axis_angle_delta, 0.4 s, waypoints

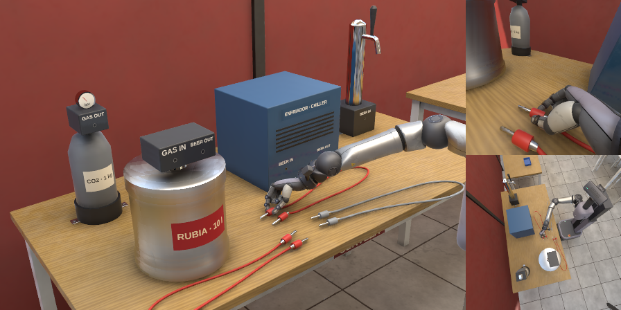R 587 179 15, -13 66 -74, 98 19 0, 2, tips 13 30 104, 13 53 105, 5 36 56, -8 34 50. Base. Camera -394 983 749, 75 -52 -41, -58 -81 -4

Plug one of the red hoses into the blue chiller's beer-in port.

position: -0.1 -0.2 0.6; rotation: -0.99 -0.11 0.05 0.2; gripper: 0.0; thumb: 0.3 2.4 -1.2; index: 0.5 -2.5 -1.2; middle: 0.0 0.1 -0.4; ring: 0.0 0.1 -0.2
base: 0.0 0.0 0.0
